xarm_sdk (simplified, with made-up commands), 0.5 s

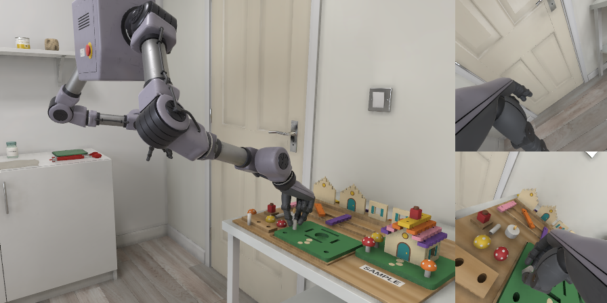R 350 -483 848, 1 -2 -100, 100 -1 1, 13, tips 15 32 124, 22 60 125, 5 60 125, -12 42 56, -28 40 51. L 329 387 892, 0 1 -100, -100 0 0, 96, tips 15 12 123, 26 -105 124, 5 -106 125, -16 -106 122, -40 -102 103. Base. Camera -386 -1149 1237, 58 79 -18, 81 -59 1
right.set_servo_cartesian([349.6, -483.2, 848.4, 179.6, 0.9, 89.6])
right.set_gripper_position(117)
right.move_thumb(14.9, 31.7, 124.0)
right.move_index(21.6, 60.0, 125.2)
right.move_middle(5.0, 59.9, 125.3)
right.move_ring(-11.7, 42.4, 56.0)
right.move_little(-27.7, 40.1, 50.8)
left.set_servo_cartesian([328.7, 386.6, 891.6, 179.9, 0.4, -90.0])
left.set_gripper_position(850)
left.move_thumb(15.0, 12.0, 123.1)
left.move_index(25.9, -105.4, 124.4)
left.move_middle(5.0, -106.2, 125.3)
left.move_ring(-16.1, -106.3, 121.7)
left.move_little(-39.7, -102.0, 103.2)
base.move(0.0, 0.0, 0.0)

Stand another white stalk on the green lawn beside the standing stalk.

right.set_servo_cartesian([346.1, -476.2, 869.7, 179.0, 0.7, 87.8])
right.set_gripper_position(211)
right.move_thumb(14.8, 26.9, 124.0)
right.move_index(22.0, 66.3, 125.3)
right.move_middle(5.0, 66.0, 125.3)
right.move_ring(-11.5, 40.2, 65.4)
right.move_little(-27.0, 37.7, 58.4)
base.move(0.0, 0.1, 0.0)
